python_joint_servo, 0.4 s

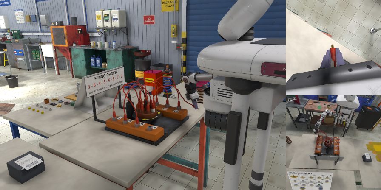R joints 84 104 -106 79 89 -81 -57, 640 -495 76, -8 -29 -95, -79 61 -11, 16. Torso joints 620. Base. Camera -129 823 662, 66 -69 -31, -73 -68 -4
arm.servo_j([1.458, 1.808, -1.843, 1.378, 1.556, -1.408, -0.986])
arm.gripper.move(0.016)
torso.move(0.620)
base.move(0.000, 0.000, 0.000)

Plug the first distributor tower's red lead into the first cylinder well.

arm.servo_j([1.558, 1.876, -1.756, 1.657, 1.576, -1.387, -0.504])
arm.gripper.move(0.000)
torso.move(0.619)
